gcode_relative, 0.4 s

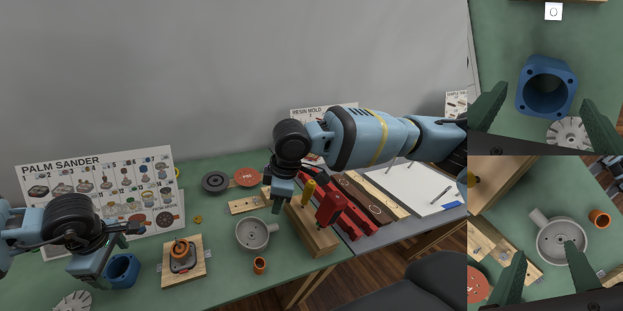R 421 -223 180, 0 -1 -100, -87 50 -1, 44. L 427 226 77, -1 1 -100, -98 20 1, 85. Base. Head -16 36. Camera 167 -24 567, 77 -22 -59, -28 -96 0

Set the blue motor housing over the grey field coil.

T2 G91 G1 X-0.5 Y0.3 Z-29.2 A0.1 B0.1 C0.0 S53.9
